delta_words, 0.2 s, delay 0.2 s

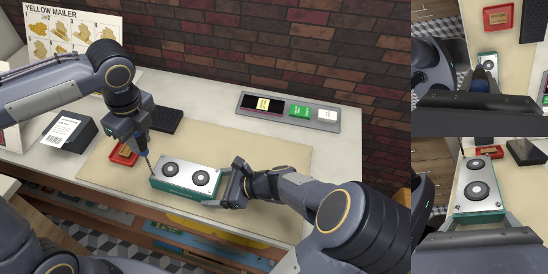R -12 716 373, -77 58 27, 33 0 95, 90. L -175 516 391, 0 100 0, 52 0 85, 29. Base. Camera 1542, -3 79 61, 100 4 0

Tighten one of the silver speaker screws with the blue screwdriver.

R right 0 tipaway 0 close 10 L right 4 away 1 ccw 48 close 29 B500500500
